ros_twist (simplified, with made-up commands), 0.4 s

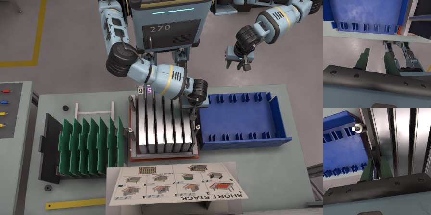R 450 38 1019, -1 0 -100, -11 -99 0, 20. L 300 252 1099, 0 0 -100, -27 -96 0, 39. Base. Camera 845 -177 2119, -36 7 -93, 16 99 1

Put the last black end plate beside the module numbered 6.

right_twist: {linear: {x: 0.002, y: -0.028, z: 0.102}, angular: {x: 0.00, y: 0.00, z: 0.00}}
right_gripper: {position: 0.030}
left_twist: {linear: {x: 0.000, y: 0.000, z: 0.000}, angular: {x: 0.00, y: 0.00, z: 0.00}}
left_gripper: {position: 0.039}
cmd_vel: {linear: {x: 0.000, y: 0.000}, angular: {z: 0.000}}
